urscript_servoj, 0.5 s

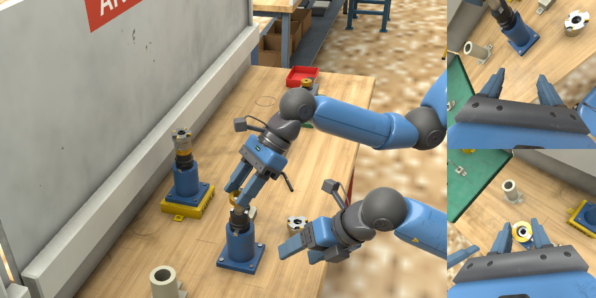R joints -21 30 87 8 -77 168, 679 50 184, 54 36 -76, 56 -83 0, 41. L joints -4 -2 117 12 -74 115, 546 140 111, 63 -24 -74, -76 -41 -51, 68. Torso joints 729. Camera 563 915 849, 13 -83 -53, -99 -13 -5
servoj([-0.3684, 0.5181, 1.5129, 0.1483, -1.3394, 2.9391]) # right
rq_move(144) # right
servoj([-0.0692, -0.0389, 2.0338, 0.2050, -1.2888, 2.0042]) # left
rq_move(71) # left
set_torso([0.729])

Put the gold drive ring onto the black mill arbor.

servoj([-0.3655, 0.4908, 1.4659, 0.1536, -1.2664, 2.9243]) # right
rq_move(170) # right
